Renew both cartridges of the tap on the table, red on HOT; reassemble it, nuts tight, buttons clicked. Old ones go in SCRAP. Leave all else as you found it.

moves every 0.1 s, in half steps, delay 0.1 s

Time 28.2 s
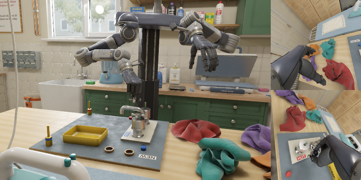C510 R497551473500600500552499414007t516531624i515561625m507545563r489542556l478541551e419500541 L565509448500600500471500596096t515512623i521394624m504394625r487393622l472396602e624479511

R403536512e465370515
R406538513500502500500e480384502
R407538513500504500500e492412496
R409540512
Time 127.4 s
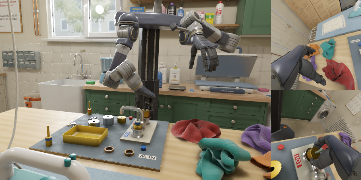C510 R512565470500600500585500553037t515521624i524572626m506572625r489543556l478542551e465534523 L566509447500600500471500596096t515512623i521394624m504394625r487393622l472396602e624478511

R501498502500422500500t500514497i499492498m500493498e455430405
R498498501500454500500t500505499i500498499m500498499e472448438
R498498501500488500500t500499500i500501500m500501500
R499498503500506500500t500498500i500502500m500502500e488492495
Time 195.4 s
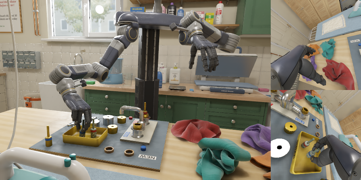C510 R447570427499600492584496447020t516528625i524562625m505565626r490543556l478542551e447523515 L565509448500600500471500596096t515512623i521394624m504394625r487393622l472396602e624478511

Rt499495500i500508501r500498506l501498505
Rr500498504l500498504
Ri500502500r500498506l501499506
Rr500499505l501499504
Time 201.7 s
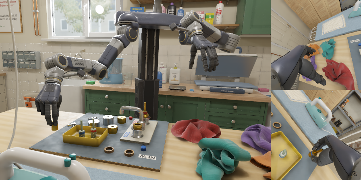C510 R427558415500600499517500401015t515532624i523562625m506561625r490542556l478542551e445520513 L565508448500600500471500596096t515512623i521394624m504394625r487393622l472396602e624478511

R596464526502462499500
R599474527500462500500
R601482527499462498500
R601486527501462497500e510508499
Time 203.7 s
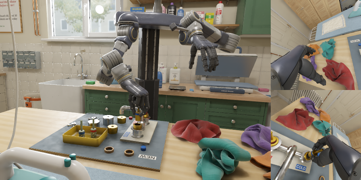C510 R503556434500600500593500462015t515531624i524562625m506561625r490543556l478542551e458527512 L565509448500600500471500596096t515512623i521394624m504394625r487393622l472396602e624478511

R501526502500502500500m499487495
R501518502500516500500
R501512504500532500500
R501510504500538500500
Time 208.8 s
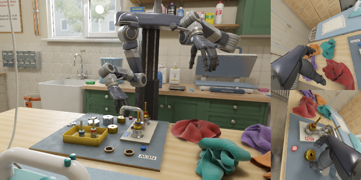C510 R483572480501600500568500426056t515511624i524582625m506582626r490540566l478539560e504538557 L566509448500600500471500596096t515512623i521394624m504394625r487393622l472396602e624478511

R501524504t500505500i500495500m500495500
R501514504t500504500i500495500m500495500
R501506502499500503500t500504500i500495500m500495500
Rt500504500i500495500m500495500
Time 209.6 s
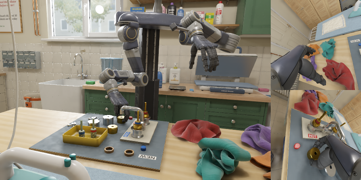C510 R483578480500600500568500426039t515518624i524572626m506572626r490540566l478539560e506537558 L566509448500600500471500596096t515512623i521394624m504394625r487393622l472396602e624478511

R499478503500498500500t501518496i499493498m500492497r500500497
R500454500500494500500i499491499m500491498r500500497l501500497
R505428494500486500500r500500497
R506408487499480498500r500500497l500500498
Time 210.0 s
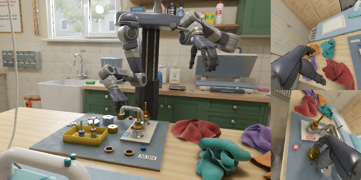C510 R483571480500600500570500429037t515520624i524572625m506572625r490540562l479539556e504538558 L566509448500600500471500596096t515512623i521394624m504394625r487393622l472396602e624478511

R510404474499476498500i499491498r500500497l500500498
R518408463500474500500
R522416451500474500500r500501497l500501498
R527426439502476499500e377482411
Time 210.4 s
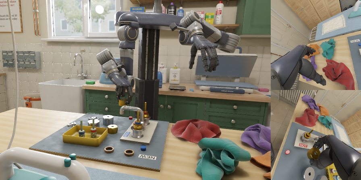C510 R486551473499600500582500443037t515520624i524571625m506572625r490540559l479540554e485541548 L565509448500600500471500596096t515512623i521394624m504394625r487393622l472396602e624478511

R532438429502476499500e393468400
R534448422499476498500r500501499l500501499e419458396
R538458416497476499500e444452396
R540466414497476499500e463446398
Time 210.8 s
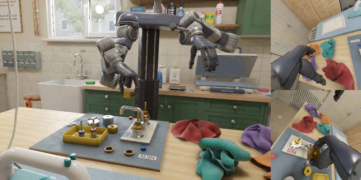C510 R493538456500600501591501459037t515520624i524571625m506572625r490541557l478541552e462534526 L565509447500600500471500596096t515512623i521394624m504394625r487393622l472396602e624478511

R540474414497478499500r499501499l500501499
R537482419497480499500
R528490436497484499500
R518496459497488499500r500502499
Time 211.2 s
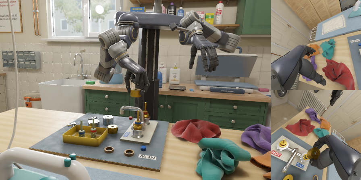C510 R501534438500600501597501475037t515520624i524571625m506572625r490542556l478542551e457523505 L565509447500600500471500596096t515512623i521394624m504394625r487393622l472396602e624478511

R508498481
hold
R501498502
hold
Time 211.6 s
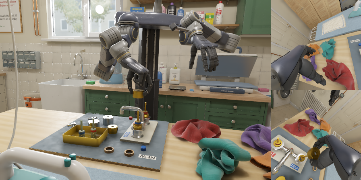C510 R503534434500600500598500479037t515520624i524571625m506572625r490543555l478542551e458519500 L565509448500600500471500596096t515512623i521394624m504394625r487393622l472396602e624478511

hold
hold
R501500504
hold
R501498504
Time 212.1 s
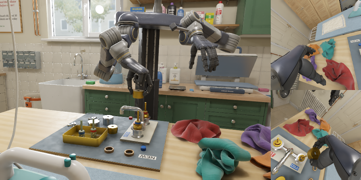C510 R503534434500600500598500479037t515520624i524571625m506572625r490543555l478542551e458519500 L565509447500600500471500596096t515512623i521394624m504394625r487393622l472396602e624478511

hold
hold
R503522503
R503548503
R504564505
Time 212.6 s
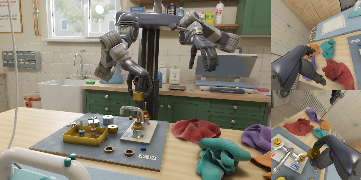C510 R503538434500600500598500479037t515520624i524571625m506572625r490543555l478542551e458520501 L565509448500600500471500596096t515512623i521394624m504394625r487393622l472396602e624478511

R503566503
R501560504
R501550504
R501534504
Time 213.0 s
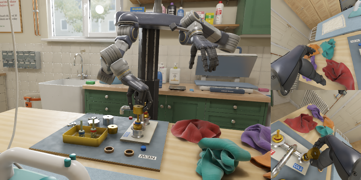C510 R503552434500600500598500479037t515520624i524571625m506572625r490543555l478542551e460525506 L565509447500600500471500596096t515512623i521394624m504394625r487393622l472396602e624478511

R501518502
R501506502
hold
hold
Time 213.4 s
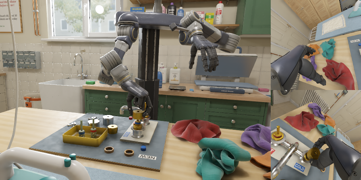C510 R503556434500600500598500479037t515520624i524571625m506572625r490543555l478542551e461526508 L565509448500600500471500596096t515512623i521394624m504394625r487393622l472396602e624478511

hold
hold
R501496504
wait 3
R501518502
R498538501
R499538503e499502504
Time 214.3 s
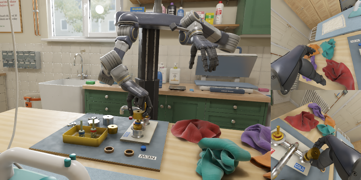C510 R503557434500600500598500479037t515520624i524571625m506572625r490543555l478542551e461526508 L565509448500600500471500596096t515512623i521394624m504394625r487393622l472396602e624478511

R501526502
R499514503
Rt502517496
hold
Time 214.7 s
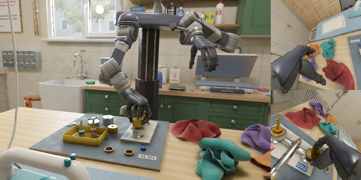C510 R503564434500600500598500479036t515520624i524571625m506572626r490543555l478542551e462527509 L565509447500600500471500596096t515512623i521394624m504394625r487393622l472396602e624478511

hold
R501498504500538500500
R501498502500578500500
R501498504500592500500
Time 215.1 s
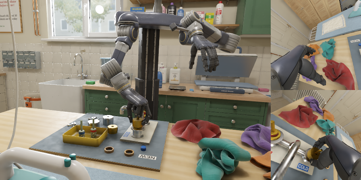C510 R503564434500600500592500460036t515520624i524571625m506572626r490543555l478542551e462529512 L565509447500600500471500596096t515512623i521394624m504394625r487393622l472396602e624478511

R501498504500592500500
R501498502501592502500
R501498504501592502500
R501498504498592501500
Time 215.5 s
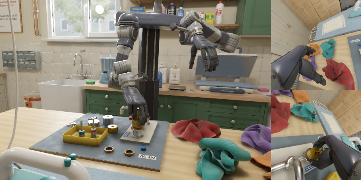C510 R503564434500600501544500410036t515520624i524572625m507572626r490543555l478542551e471537526 L566509448500600500471500596096t515512623i521394624m504394625r487393622l472396602e624478511

R501498504498592501500
R501498504501592502500
R501498504501594502500e509490455
R501498502500594500500
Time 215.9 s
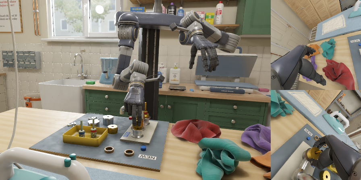C510 R503564434500600500477500403036t515521624i524572625m507572626r490543555l478542551e477539529 L566509448500600500471500596096t515512623i521394624m504394625r487393622l472396602e624478511

R501498502500586500500t502512498i499493499m499493498
R501498504500552500500t500504500i499498500m500498500
R503498501501514502500t500499500i500501500m500501500
R501498502502494499500t500498500i500502500m500502500
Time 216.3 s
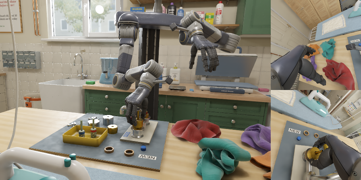C510 R503564434500600499433499426038t515520624i524573626m506573626r490543555l478542551e480536519 L566509447500600500471500596096t515512623i521394624m504394625r487393622l472396602e624478511

R501498504502482499500t500497500i500503500m500503500
R501500504500448500500t500496500i500504500m500504500
R501500502500414500500t500497500i500504500m500505500r500498504l501498503
R499498503500398500500m500503499l501497504
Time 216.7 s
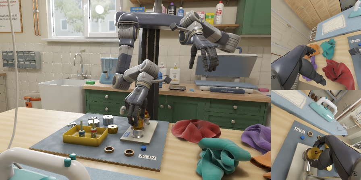C510 R503564434500600501457500410046t515516624i524577626m506577626r490543556l478542551e479537522 L566509448500600500471500596096t515512623i521394624m504394625r487393622l472396602e624478511

R499496503500396500500r500498507l500499504
R501498502497396499500i499501500r500499504l500499502e471496503
R500500500499396498500l500500502
R498498501500396500500r500500502
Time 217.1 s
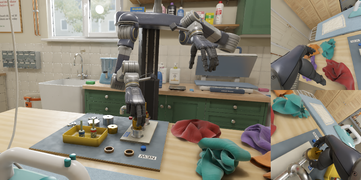C510 R503564434500600500533501406049t515515624i524579626m506579625r490541562l478540555e474538529 L566508448500600500471500596096t515512623i521394624m504394625r487393622l472396602e624478511

R501498502500396500500r500500502l501500502
R501498502499396498500r500500502
R499498503501396497500r500500502l500500502
R501498504502394499500l500500502
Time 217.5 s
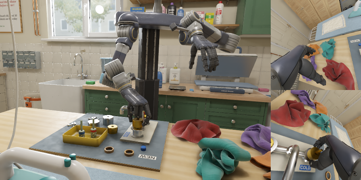C510 R503564434499600500585501447049t515515624i523579626m506579625r490541564l479540557e465532517 L565509447500600500471500596096t515512623i521394624m504394625r487393622l472396602e624478511

R501496504500394500500t500504500i500496499m500496500
R501496502500396500500t500510500i500489499m500489500
R501496502500404500500t500505500i500498500m500498500
R503496503499442498500t500499500m500501500
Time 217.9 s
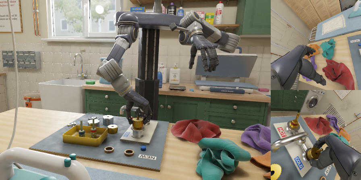C510 R503564434499600500594500533039t515519624i524574625m506574625r490541566l478540559e462518497 L565509447500600500471500596096t515512623i521394624m504394625r487393622l472396602e624478511

Rt500505499i500498500m500498499
R499498504t501512498i500494499m500493498r500500497l501500498
R499498504500510500500t501518497i499491499m500491498
R501500504501546502500r500500497l501500497
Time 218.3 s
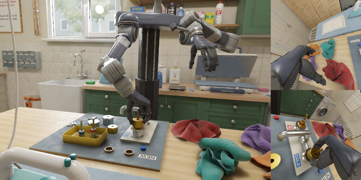C510 R503564434500600500588500547038t515520624i524573625m506573625r490541564l479540558e464513491 L565509448500600500471500596096t515512623i521394624m504394625r487393622l472396602e624478511

R501500504501584502500t502517496i499492498m500492498r500500497e474556571
R501500504498604501500l500500498
R501500504498608501500r500500497l500500498
R501498504500606500500t503517497i499492499l500500498
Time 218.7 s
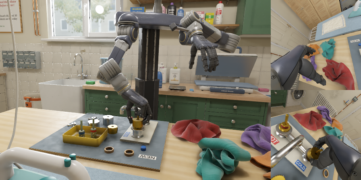C510 R503564434499600500599501487037t514521624i524573625m506573625r490540561l479540555e460524505 L565509448500600500471500596096t515512623i521394624m504394625r487393622l472396602e624478511

R501500502500606500500r500501497l500501498
R501500502500608500500
R501500504498608501500r500501498l500501498
R503500503498604501500
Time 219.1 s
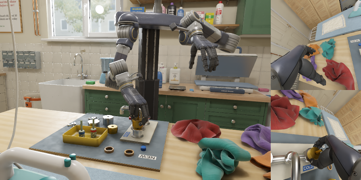C510 R503564434500600501559501419037t515521624i524573625m506573625r490541558l478541553e468535523 L565508448500600500471500596096t515512623i521394624m504394625r487393622l472396602e624478511

R503500503500602500500r499501498l500501498
R501500502500602500500
R501500502501602502500e514494472
R501500502501604502500
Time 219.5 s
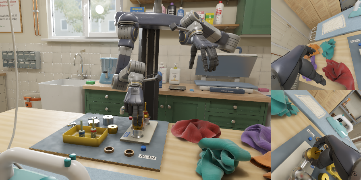C510 R503564434501600501486501401037t515521624i524573625m506573625r490542556l478542551e476539529 L565509448500600500471500596096t515512623i521394624m504394625r487393622l472396602e624478511

R501500502499602503500t502514497i499493498m500493498r500501500
R503498501499568503500t501506499i500497499m500497499
Rt500499500i500501500m500501500r500499500
R501498502500498500500t500498500i500502500m500502500r500499500
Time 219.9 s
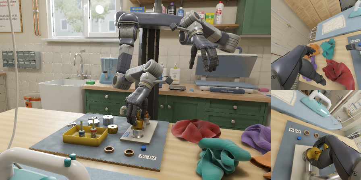C510 R503564434500600500433500425038t514520624i524573625m506573625r490543556l478542551e480536518 L566509447500600500471500596096t515512623i521394624m504394625r487393622l472396602e624478511

R499498503500486500500t501497500i500503500m500503500
R499500503500456500500t501497500i500504500m500504500
R501500502500420500500t500496500i500504500r500500503l500499503
R501498504500400500500r500499503
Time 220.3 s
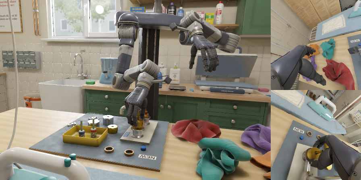C510 R503564434500600500453500412045t515517624i524577625m506577625r490542556l478542551e479537521 L566509448500600500471500596096t515512623i521394624m504394625r487393622l472396602e624478511

R499498504500396500500m500501500r500499507l501498506e475506533
R499498503499396498500l500500503
R500498500499396498500l500501503
R500498500497396499500r500500502l500500502
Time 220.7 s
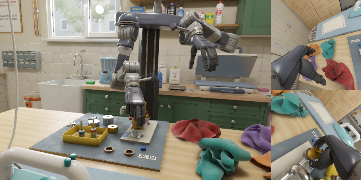C510 R503564434500600501529501404049t515514624i524579625m506579625r490540563l478540556e474538529 L566508448500600500471500596096t515512623i521394624m504394625r487393622l472396602e624478511

R499498503500396500500r500500502
R499498503500396500500r500500502
R501498502500394500500l501500501
R501498502502394499500
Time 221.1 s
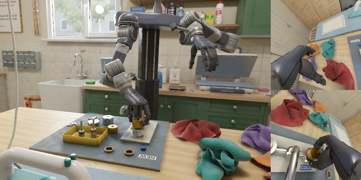C510 R503564434499600500583501444049t515514624i524579625m506579625r490540565l478540558e465533518 L565509447500600500471500596096t515512623i521394624m504394625r487393622l472396602e624478511

R501496502502396499500t500503500i500498500m500498500l501499501
R501496502499396498500t500511500i500489500m500490500
R503496503499400498500t501504500i499498500m500498500
R503496503500432500500t501509498i499496499m500496499r500500498l500500498
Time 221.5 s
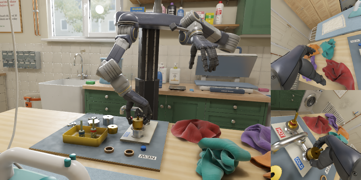C510 R503564434500600500596500529039t515519625i524574625m506574625r490540566l479539559e461519499 L565509447500600500471500596096t515512623i521394624m504394625r487393622l472396602e624478511

Rt501515497i499495499m500495498r500500497
R499498504500498500500t501516497i499493499m500494498r500500497l501500497
Rt500517497i499492499m500493499r500500497l501501497
Ri499491499r500500497
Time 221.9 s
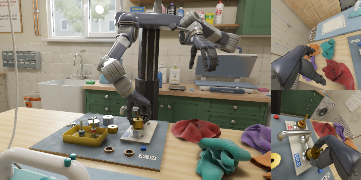C510 R503564434500600500588500548038t515521624i523574625m506573625r490540563l479539557e464513491 L565509447500600500471500596096t515512623i521394624m504394625r487393622l472396602e624478511

Rm500492498r500500497l500500498
Rr500500497l500500498
Rl500500498
R501498504r500501497l500501498
hold
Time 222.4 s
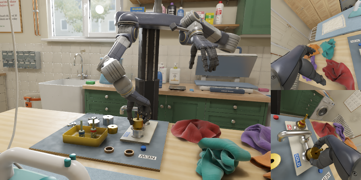C510 R503564434500600500588500547037t515521624i523573625m506573625r490540559l479540553e464513491 L565509447500600500471500596096t515512623i521394624m504394625r487393622l472396602e624478511

R501498504500518500500e490506509
R501500504500558500500t502517496r500501499l500501499
R501500504500590500500
R501498504500604500500
